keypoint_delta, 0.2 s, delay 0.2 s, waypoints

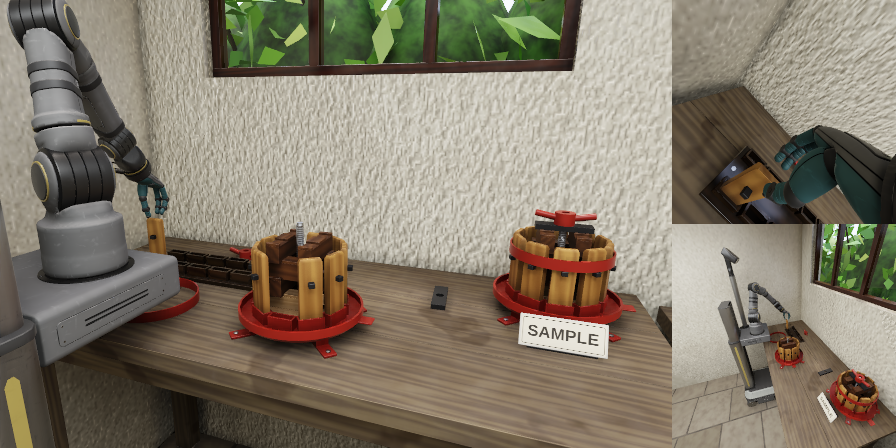R -476 273 1152, 0 100 0, 34 0 94, 27, tips 12 19 105, 20 59 106, 5 59 106. Base. Camera 444, 0 26 97, 100 0 0

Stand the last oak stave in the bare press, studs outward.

R501503501502501505499501496t500500500i500500500m500500500 B500500500
